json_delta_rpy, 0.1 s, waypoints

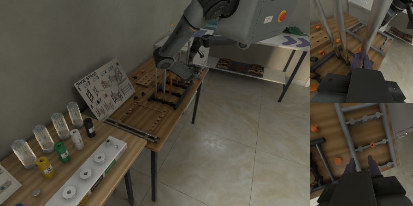R 597 -217 138, 36 -5 -93, 38 -90 19, 40. L 443 -51 159, 75 -43 -50, -50 -87 0, 15. Base. Camera -514 846 862, 66 -42 -62, -54 -84 0

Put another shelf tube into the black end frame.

{"right": {"position": {"x": -0.1, "y": -0.1, "z": 0.0}}, "left": {"position": {"x": -3.8, "y": 2.4, "z": -18.8}, "rotation": {"roll": 0.3, "pitch": 0.5, "yaw": 0.0}, "grip": 0.00}, "base": {"forward": 0.0, "left": 0.2, "turn_left": 0.0}}
